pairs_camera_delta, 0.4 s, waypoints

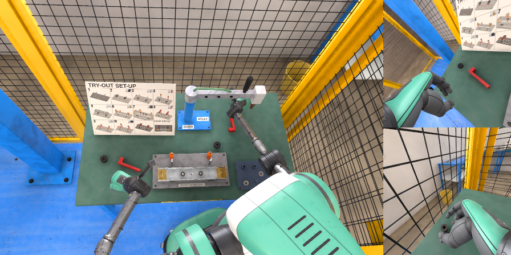R 259 -178 1559, -25 -26 93, 94 -28 18, 22, tips 15 21 124, 15 73 125, 6 43 74, -10 40 66, -22 39 60. L -284 237 1161, -8 44 89, 87 47 -15, 14, tips 15 -33 124, 23 -61 125, 7 -61 125, -10 -41 66, -21 -39 59. Base. Camera 1336, 8 -44 -89

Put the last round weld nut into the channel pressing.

R: position x=+4 y=-4 z=+5 rotation rx=-0.9 ry=-1.3 rz=+1.7 grip=-1 thumb thumb_x=+0 thumb_y=-1 thumb_z=+0 index index_x=+0 index_y=-1 index_z=+1 middle middle_x=+0 middle_y=+1 middle_z=+0 ring ring_x=+0 ring_y=+1 ring_z=+0 little little_x=+1 little_y=+0 little_z=+0 | L: position x=+0 y=+0 z=+0 grip=-1 thumb thumb_x=+0 thumb_y=+0 thumb_z=+0 index index_x=+0 index_y=+0 index_z=+0 middle middle_x=+0 middle_y=+0 middle_z=+0 ring ring_x=+0 ring_y=+0 ring_z=+0 little little_x=+0 little_y=+0 little_z=-1 | base forward=+0 left=+0 turn_left=+0.0
